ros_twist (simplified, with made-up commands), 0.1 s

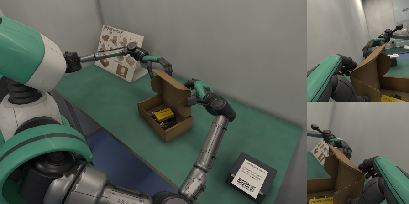R 594 -87 193, -6 68 -73, 55 63 54, 64, tips 15 6 124, 21 85 125, 4 85 125, -12 86 122, -28 88 109. L 591 94 195, -6 -69 -72, -55 63 -55, 63, tips 14 -7 124, 20 -86 125, 4 -85 125, -13 -86 122, -28 -88 109. Base. Camera 155 -539 668, 40 66 -63, 83 -55 -5

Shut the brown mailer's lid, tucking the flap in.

right_twist: {linear: {x: -0.101, y: 0.013, z: -0.034}, angular: {x: 0.11, y: -0.67, z: 0.20}}
right_gripper: {position: 0.062}
right_thumb: {thumb_x: 0.000, thumb_y: 0.000, thumb_z: 0.000}
right_index: {index_x: 0.000, index_y: 0.000, index_z: 0.000}
right_middle: {middle_x: 0.000, middle_y: 0.000, middle_z: 0.000}
right_ring: {ring_x: 0.000, ring_y: 0.000, ring_z: 0.000}
right_little: {little_x: 0.000, little_y: 0.000, little_z: 0.000}
left_twist: {linear: {x: -0.098, y: -0.008, z: -0.030}, angular: {x: -0.14, y: -0.66, z: -0.18}}
left_gripper: {position: 0.061}
left_thumb: {thumb_x: 0.000, thumb_y: 0.000, thumb_z: 0.000}
left_index: {index_x: 0.000, index_y: 0.000, index_z: 0.000}
left_middle: {middle_x: 0.000, middle_y: 0.000, middle_z: 0.000}
left_ring: {ring_x: 0.000, ring_y: 0.000, ring_z: 0.000}
left_little: {little_x: 0.000, little_y: 0.000, little_z: 0.000}
cmd_vel: {linear: {x: 0.000, y: 0.000}, angular: {z: 0.00}}
